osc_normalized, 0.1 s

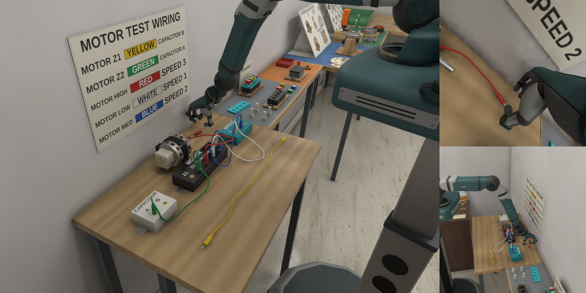R 675 77 876, 0 -7 -100, 98 19 -1, 25, tips 16 18 107, 16 73 108, 6 44 74. Camera -113 794 1492, 57 -60 -56, -72 -69 0

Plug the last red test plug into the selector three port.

[0.003, -0.001, -0.002, 0.000, 0.000, 0.000, 0.74, 0.001, 0.015, 0.002, 0.000, 0.000, 0.000, 0.000, 0.000, 0.000]
